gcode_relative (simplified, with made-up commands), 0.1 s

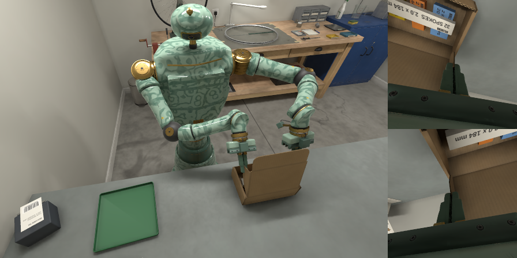R 523 111 160, 74 -4 -67, 7 100 1, 2. L 533 334 177, 41 2 -91, -7 100 -1, 2. Base. Camera 882 -159 824, -69 12 -72, 20 98 -3

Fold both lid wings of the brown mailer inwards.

T1 G91 G1 X-4.5 Y0.4 Z-5.3 A0.3 B-3.6 C-0.8 S0.5
T2 G91 G1 X-5.5 Y-0.2 Z-5.4 A-0.3 B-3.5 C0.8 S0.0
